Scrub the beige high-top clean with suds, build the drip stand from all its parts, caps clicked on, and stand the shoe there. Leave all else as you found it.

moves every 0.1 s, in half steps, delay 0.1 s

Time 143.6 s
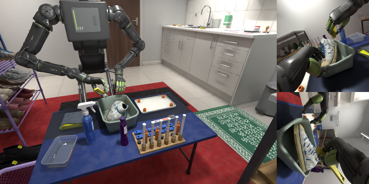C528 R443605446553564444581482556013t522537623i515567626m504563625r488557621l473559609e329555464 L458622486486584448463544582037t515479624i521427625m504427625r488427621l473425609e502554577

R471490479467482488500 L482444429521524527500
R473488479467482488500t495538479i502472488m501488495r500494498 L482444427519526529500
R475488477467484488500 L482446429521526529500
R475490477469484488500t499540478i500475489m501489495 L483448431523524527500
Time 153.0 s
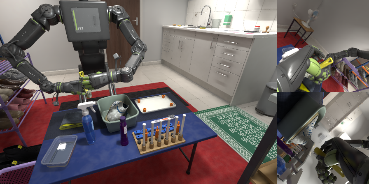C528 R426593429587495451549520585014t523534624i521565625m506562624r488556621l473559609e317544459 L427570427417514553553497584042t515482624i521425626m504425626r488424621l473422609e501546492

Ri500473489r501495498 L487502511
hold
Rt497539478i502474490r500497499 L498502504
Ri504476491m500492497r500496498 L500502504
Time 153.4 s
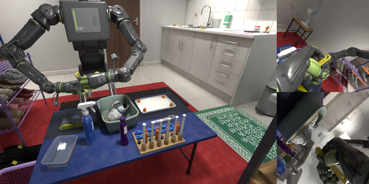C528 R426593429587495451549520585013t524536623i516566625m505562624r489555620l473559609e317544459 L425570429417514553553497585043t515482624i521425626m504423626r488424621l473422609e501547494

Rt496537479i502473489m500492497
Ri499471487m500492497 L500502502500500498500
L498502496504500494500
L494502492507500490500
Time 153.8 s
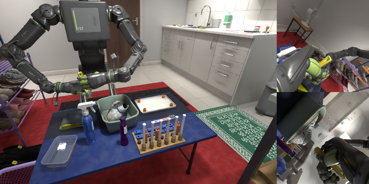C528 R426593429587495451549520585013t524535623i518566625m505562625r488556620l473559609e317544459 L425571429417515553553496584042t515482624i521424626m504424626r488424621l473422609e501547494

Ri504475491m500492497 L490504495509500488500
L486504499509500488500e499480480
L486504503508500492500e499484484
Rt495537480i501471488m501492497 L490504504504500494500
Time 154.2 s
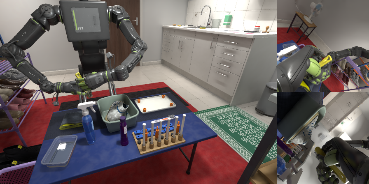C528 R426593429587495451549520585013t525536623i520567626m504562625r488555620l473559609e317544459 L422571427418518555553485584042t515482624i521425626m504424626r488424621l473422609e501544491

L494504506502500496500
hold
Rt494536480i503473489
hold
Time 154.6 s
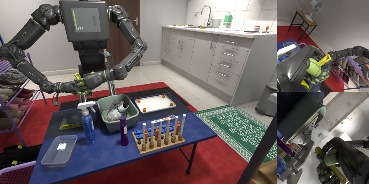C528 R426593429587495451549520585012t525536623i517567626m505562625r488555619l473559609e317544459 L421572428419519555552483583042t515482624i521425626m504424626r488424621l473422609e502543490

Lt500493500i500506500m500507500r500506500l500505500
L502502500t500487500i500512500m500513500r500512500l500511500
L500502498t500487500i500513500m500513500r500512500l500511500
Lt500488500i500499500r500512500l500512500
L500500502t500499499i500502499m500500499r500505500l500506500
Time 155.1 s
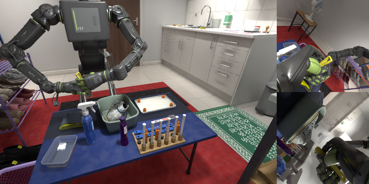C528 R426593429587495451549520585013t524536623i517567626m505562625r488555620l473559609e317544459 L421572427419519555552483583020t515470625i521434626m504436626r488437622l472435609e501543490

Lt501490496i500508497m500502498r500502499
Rt493536480i503472489m501491496 Lt503480491i500514496m500506496r500505498
Lt503475490i500513496m500507497
Lt503475490i499514495m500508497r501504499l500501500
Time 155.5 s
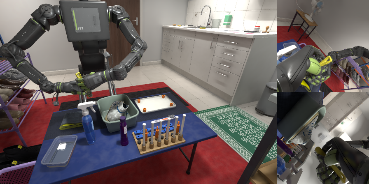C528 R426593429587495451549520585013t524536623i519567626m505562625r488555620l473559609e317544459 L421572427419519555553483583018t515469623i521436625m504437625r487437622l473438609e501543490

Ri501471488r501496499 Li499514496l500502500
hold
hold
L500498502
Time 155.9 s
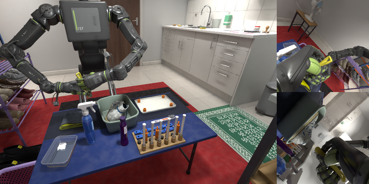C528 R425593429587495451549520585013t524536623i520567626m506562625r489556620l473559609e317544459 L421572427419519555552483583017t515469624i521437625m504437625r488437622l473440609e501543490

hold
Rt492536480m500492497
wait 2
Rt495519492i500485495m500496498r500498499
Rt500501500i500500501m500499500r500500501
Rt500498500i500502500m500502500r500502500l500502500
Rt500497500i500504500m500505500r500505500l500505500
Rt497489500i500509499m500511500r500513500l500510501
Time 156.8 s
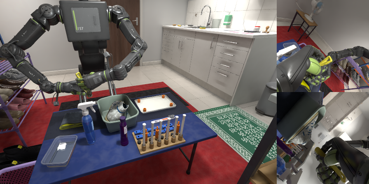C528 R426593429587495451549520585019t525532623i520569626m506564625r489558621l473561609e317544459 L421572427419519555552483583017t515469623i521436625m504437625r488437622l473440609e501543490

Rt493484501i501513499m499513500r500512501l499516501
Rt493488501i501509499m499508500r499512501l500512500
Rt494495500i501500500r499508500l500508499 Lt502476491m500507498r500505498
Rt497499500i500495500m499500500
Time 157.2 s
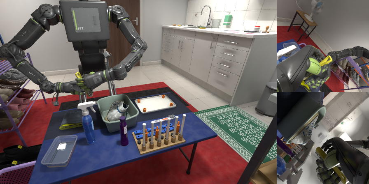C528 R426593429587495451549520585044t517518624i521580625m505576625r488573622l473576609e317544459 L421571427419519555553483583017t516469623i521436625m504437625r488438621l473440609e501543490

Rt498500500
R494500506i500498500r500501500
R483502513
R467504520
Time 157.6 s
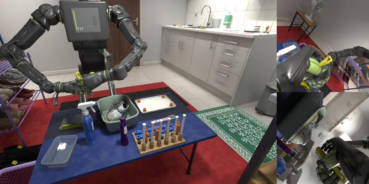C528 R425593429587495451549520585042t515518624i521576625m504576625r488575621l473578609e317544459 L421572427419519555552483583017t516469624i521436625m504437625r488438621l473440609e501543490

R453504526 Lt500476491i500515495r500503499
R461502524
R483502513
hold
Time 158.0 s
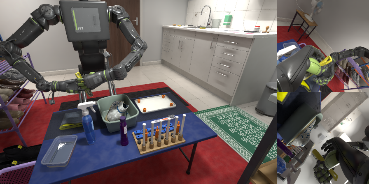C528 R416594434587495451549520585042t515518624i521575625m504576625r488575621l473578609e311541463 L421572427419519555552483583017t515469624i521436625m504437625r487438621l473440609e501543490

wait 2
R500502504
R500512502e502504492 L502510504e496508494
R500528502e502520492 L502528504e496524494
R502542502e504538496 L500544502e494538494
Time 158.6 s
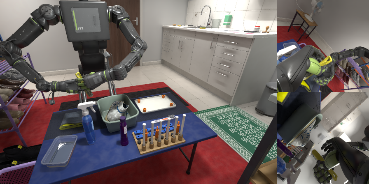C528 R416595434587495451549520585042t515518624i521575625m504576625r488575621l473578609e311543463 L421573427419519555553483583017t515469624i521436625m504437625r487438621l473440609e501546490

R502550502e504546498 L500550502e490542493
R500548502e504544498 L500546502e492542494
R500544502e502540498 L502544502e494540494
R500536502e498536498 L500536504e498536494
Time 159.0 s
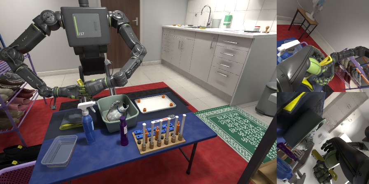C528 R417606434587495451549520585042t515518624i521575625m504576625r488575621l473578609e311553463 L421584427419519555553483583017t515469624i521436625m504437625r487438621l473440609e500555490

R500520500e494526496 L500520504e502526494
R500506502 L502506502
hold
hold
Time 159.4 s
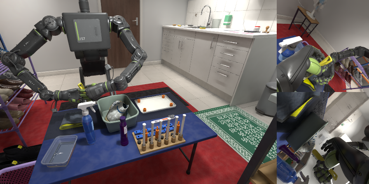C528 R416609434587495451549520585042t515518624i521575625m504576625r488575621l473578609e310556463 L421587427419519555552483583017t515469624i521436625m504437625r487438621l473440609e501559490

hold
R498502500
R484502497500504506500
R464500494503510512500 Lt499476491m501506498r501504498
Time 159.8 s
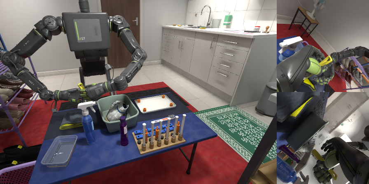C528 R416609434587496450549520585042t515518624i521575625m504576625r488575621l473578609e310556463 L421587427419519555552483583017t515469624i521436625m504437625r487438621l473440609e501559490

R441498491503518518500
R423496488503522526500
R403490487502526532500
R397482481502532536500
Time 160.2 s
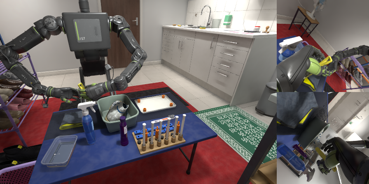C528 R401609430578511439557527578042t515518624i521575625m504576625r488576621l473578609e301548466 L421587427419519555552483583017t514469624i521437625m504437626r488437621l473440609e501559490

R424478452500540532500
R456474418497546524500 L500502502498500496500
R473470401497552518500 L492516506487502481500
R473466399499554514500 L483528513474502465500
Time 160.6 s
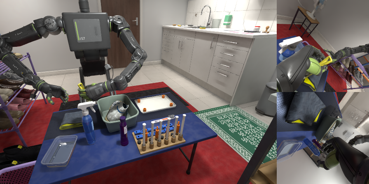C528 R385604416552525418571541557042t515518624i521575625m504576625r488576621l473578609e292535472 L421588427419523555552483584017t514469624i521437625m504437626r488437621l473440609e501558489

R465464410501556512500 L477534515468500458500
R454460418500558510500 L477536515468500454500
R443458431502558510500 L475536515468500454500
R435456441504558508500 L475536515468500456500t501476491r500504499e506442464
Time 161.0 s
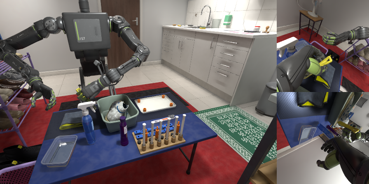C528 R373595394506530405585549521042t515518624i521575625m504576625r488576621l473578609e293542476 L415598430436563544547487587017t514469624i521437625m504437626r488437621l473440609e507550487

R430456455506558506500 L475538517468502456500e494436454
R426456470508556502500 L473538517468502456500e477438449
R433458479510552494500 L475546511468502456500e462466456
R445460487513548483500 L478556501470500457500e450504470
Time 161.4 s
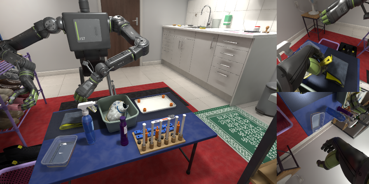C528 R356586387468536412587549488042t515518624i521575625m504576625r488576621l473578609e293542476 L411608432462589527546492589017t514469624i521437625m504437626r488437621l473440609e503539478

R460462492517542471500 L483564487472500461500
R472464497518536461500e492482500 L487568477474500465500
R478464503518532457500e490476502 L491570472474500467500
R480462507518532457500e484464505 L491570474477500471500
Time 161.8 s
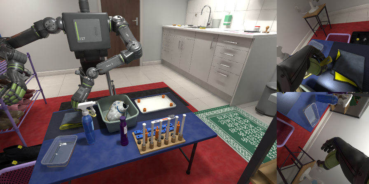C528 R349579386458555428590531471042t515518624i521575625m504576625r488576621l473578609e292539475 L408621428485598511544497590017t514469624i521437625m504437626r488437621l473440609e494545476

R482456509518530455500e480450507 L497564476483500477500
R483456513518526455500e477434511 L503554480489500485500
R487458517516522459500e479438515 L507538484
R491460516514520463500e489486521 L507526490
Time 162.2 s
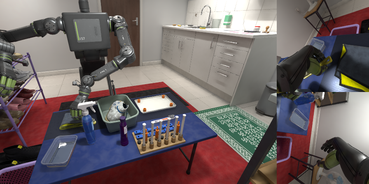C528 R345570389468578447588504452042t515518624i521575625m504576625r488576621l473578609e286525478 L409634422500600500544500590017t514469624i521437625m504437626r488437621l473440609e482553476

R489458519514518463500e497536530 L506518494
R485448525514518457500e502556538 L504510498t502476491
R484436533516518453500 L502504500
R482426539518518449500
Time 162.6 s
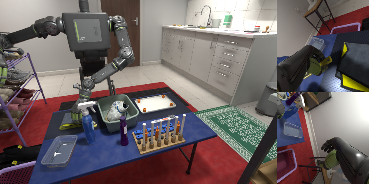C528 R343559394489591460578483440042t515518624i521575625m504576625r488576621l473578609e286536487 L409636421500600500544500590017t515469624i521437625m504437626r488437621l473440609e481554476

R482422545518516449500
R483418555515512447500
R485426553512508453500
R492458532507504474500
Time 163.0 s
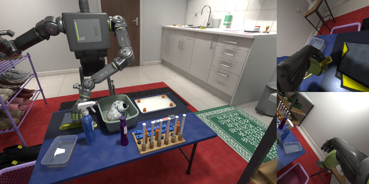C528 R340543405521593470562464430042t515518624i521575625m504576625r488576621l473578609e290547494 L409636421499600500544500590017t515469624i521437625m504437626r488437621l473440609e481554476

hold
hold
hold
R500500502 L502520500
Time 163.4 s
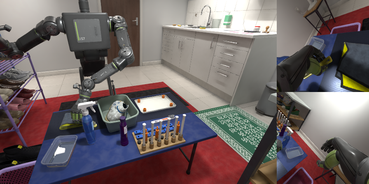C528 R340541406524593471560462430042t515518624i521575625m504576625r488576621l473578609e290548494 L409636421499600500544500590017t515469624i521437625m504437626r488437621l473440609e481554476

L502540498
L500546500
L500540500
L500536502e477524515
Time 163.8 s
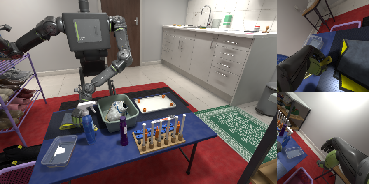C528 R340541406524593471560462430042t515518624i521575625m504576625r488576621l473578609e290548494 L409645420499600500544500590017t515469624i521437625m504437626r488437621l473440609e477558478

L500528502e481524515
L500522502e485518513
L502516502e486512509
hold
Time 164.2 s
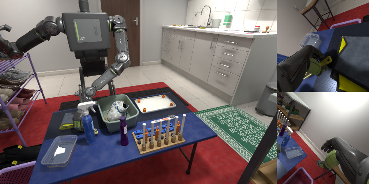C528 R340541406524593471560462430042t515518624i521575625m504576625r488576621l473578609e290548494 L409650420499600500544500590017t515469624i521437625m504437626r488437621l473440609e474562481

hold
L500502502t502477492m500506498r501505498
hold
hold
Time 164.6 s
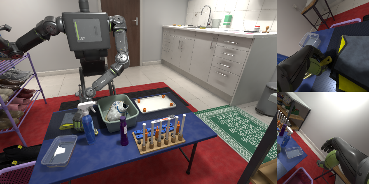C528 R340541406524593471560462430042t515518624i521575625m504576625r488576621l473578609e290548494 L409650420499600500544500590017t515469624i521437625m504437626r488438621l473440609e474563482

L500504502
L500510502i499515494
L500512502e488512509
L502512502e489514511
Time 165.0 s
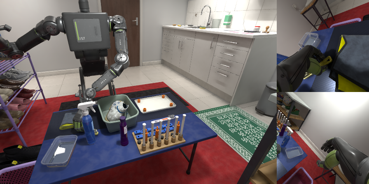C528 R340541406524593471560462430042t515518624i521575625m504576625r488576621l473578609e290548494 L409652420499600500544500590017t515470624i521437625m504438625r488438621l473440609e473565483

L502512502e488512509
L500512502e486510507
L500500504t503472489i500515495m500508497r500501500l500502500e498496496
hold
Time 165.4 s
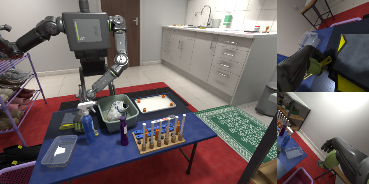C528 R340541406524593471560462430042t515518624i521575625m504576625r488576621l473578609e290548494 L409653420500600500544500590017t515470624i521438624m504438625r488439621l473440609e472566484

hold
hold
hold
hold
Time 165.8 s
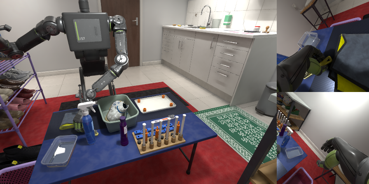C528 R340541406524593471560462430042t515518624i521575625m504576625r488576621l473578609e290548494 L409653420499600500544500590017t516470624i521438625m504438625r488438621l473442609e472566484

Li499515495r500502499
Lt501481494i499509497m500504498r499500500l499496500
Lt500496499i500499500m500497500r499495500l500492500
Lt500506500i500493500m500493500r500493500l500492500
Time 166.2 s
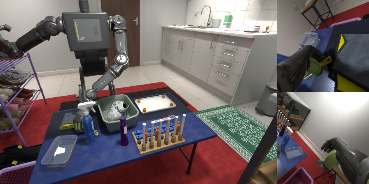C528 R340541406524593471560462430042t515518624i521575625m504576625r488576621l473578609e290548494 L409653420499600500544500590018t515470624i521437625m504437625r487436621l472438609e472566484

Lt500507500i501493500m500493500r500493500l500491500
Lt500507500i500493500m500493500r500496500l500493500
hold
Lt500503501i500497501m500496501
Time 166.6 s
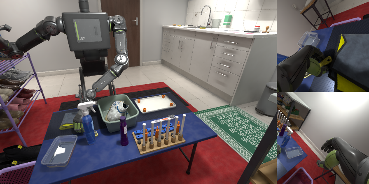C528 R340541406524593471560462430042t515518624i521575625m504576625r488576621l473578609e290548494 L409653420499600500544500590031t515476624i521430625m504430625r487429621l473429610e472566484

L500496502
L502480502t500494499i500502500m500501500r500504500l500504500e510500502
L502460502t501485497i500507499m500505499e522498503
L500442502t499500500i500502500m500502500r500499500l500499500
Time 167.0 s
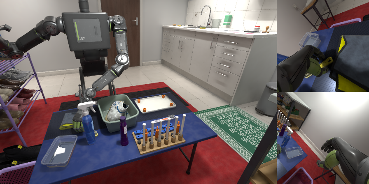C528 R340541406524593471560462430042t515518624i521575625m504576625r488576621l473578609e290548494 L409650420499600500544500590030t515474624i521429625m504429625r487431621l473430610e473566484

L500430502t500505501
L504428504
L506424504
L508410506498498500500e537462480
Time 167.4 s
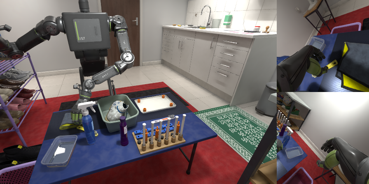C528 R340541406524593471560462430042t515518624i521575625m504576625r488576621l473578609e290548494 L410635421499600500544500590030t515475624i521431626m504430625r487429621l473428610e481563483

L510392507
L512386507
L514384507500500500500
L514382509e531442476
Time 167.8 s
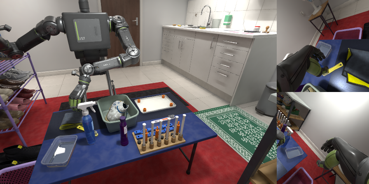C528 R340541406524593471560462430042t515518624i521575625m504576625r488576621l473578609e290548494 L412611422499600499543501590030t515476624i521431626m504430625r487429621l473428610e491554480

L512382509500498500500e525438477
L512384507e519438477
L514384507e517438479
L514384509500500500500e515438481
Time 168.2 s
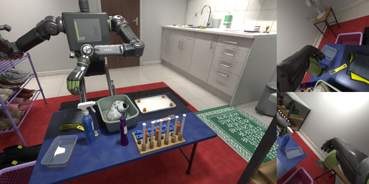C528 R340541406524593471560462430042t515518624i521575625m504576625r488576621l473578609e290548494 L415582423499600498542502591030t515476624i521431626m504430625r487429621l473428610e499539475

L512382509498500500500e507436482
L512384507498498500500e507434484
L514384507
L514384509
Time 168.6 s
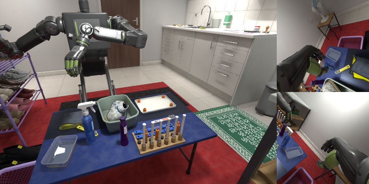C528 R340541406524593471560462430042t515518624i521575625m504576625r488576621l473578609e290548494 L418560424499600497542503591030t515476624i521431626m504430625r487429621l473428610e501528473

L523388513498498502500
L547412522496496502500
L576440532494494502500
L598470541492492502500
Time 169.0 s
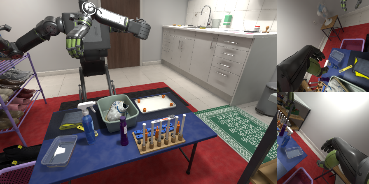C528 R340541406524593471560462430042t515518624i521575625m504576625r488576621l473578609e290548494 L425538427498600495540506592030t515476624i521431626m504430625r487429621l473428610e505516473

L608492547492490502500e586500574
L611502549492490500500
L613502548490490500500
L611504549492492502500
